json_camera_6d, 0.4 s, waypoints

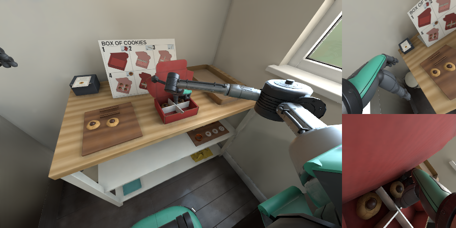R 49 -70 650, 2 63 77, 52 -67 53, 33, tips 15 14 125, 15 79 125, 6 44 64, -10 42 58, -21 41 52. L -432 -103 280, -5 70 71, 34 68 -65, 96, tips 15 12 123, 21 -106 124, 4 -106 125, -13 -107 122, -28 -104 102. Base. Camera 430, 5 -71 -71
{"right": {"position": [0.049, -0.070, 0.650], "rotation": [-0.854, -0.391, 0.343, 0.520, -0.667, 0.534], "gripper": 0.033, "thumb": [0.015, 0.014, 0.125], "index": [0.015, 0.079, 0.125], "middle": [0.006, 0.044, 0.064], "ring": [-0.010, 0.042, 0.058], "little": [-0.021, 0.041, 0.052]}, "left": {"position": [-0.432, -0.103, 0.280], "rotation": [0.940, -0.210, 0.269, 0.338, 0.683, -0.648], "gripper": 0.096, "thumb": [0.015, 0.012, 0.123], "index": [0.021, -0.106, 0.124], "middle": [0.004, -0.106, 0.125], "ring": [-0.013, -0.107, 0.122], "little": [-0.028, -0.104, 0.102]}, "base": [0.000, 0.000, 0.000]}

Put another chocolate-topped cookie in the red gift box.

{"right": {"position": [0.050, -0.093, 0.629], "rotation": [-0.854, -0.391, 0.343, 0.520, -0.667, 0.534], "gripper": 0.034, "thumb": [0.015, 0.012, 0.124], "index": [0.015, 0.079, 0.125], "middle": [0.006, 0.045, 0.064], "ring": [-0.010, 0.043, 0.058], "little": [-0.021, 0.041, 0.052]}, "left": {"position": [-0.432, -0.103, 0.280], "rotation": [0.940, -0.210, 0.269, 0.338, 0.683, -0.648], "gripper": 0.096, "thumb": [0.015, 0.012, 0.123], "index": [0.021, -0.106, 0.124], "middle": [0.004, -0.106, 0.125], "ring": [-0.013, -0.107, 0.122], "little": [-0.028, -0.104, 0.102]}, "base": [0.000, 0.000, 0.000]}
